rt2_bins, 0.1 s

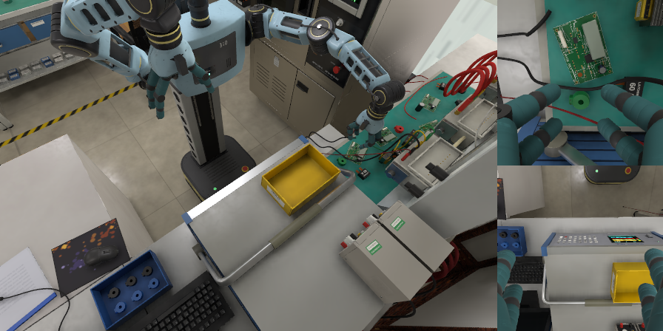R 400 -256 558, 0 0 -100, 0 100 0, 112, tips 19 -66 131, 19 66 131, -19 66 131, -19 -66 131. L 638 272 220, 0 0 -100, 100 0 0, 35, tips 19 26 131, 19 -25 131, -19 -25 131, -19 25 131. Camera 838 -410 976, -41 33 -85, 61 79 1

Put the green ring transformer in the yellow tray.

0 128 128 128 128 128 128 0 128 128 128 128 128 128 128 128 128 128 128 128 128 128 128 128 128 128 172 128 128 128 128 128 128 128 128 128 128 128 128
